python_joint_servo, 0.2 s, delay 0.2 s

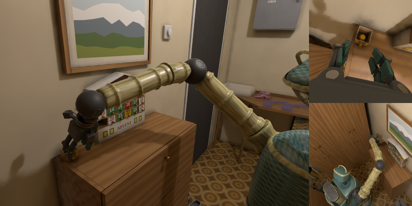R joints 131 4 63 80 -76 -77 88, 831 146 78, 47 -17 -86, -33 -94 1, 62. Torso joints 388. Camera 368 634 468, 30 -90 -32, -94 -33 3
arm.servo_j([2.282, 0.063, 1.103, 1.398, -1.323, -1.340, 1.535])
arm.gripper.move(0.062)
torso.move(0.388)

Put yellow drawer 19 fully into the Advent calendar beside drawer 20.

arm.servo_j([2.246, 0.059, 1.085, 1.385, -1.348, -1.320, 1.548])
torso.move(0.387)
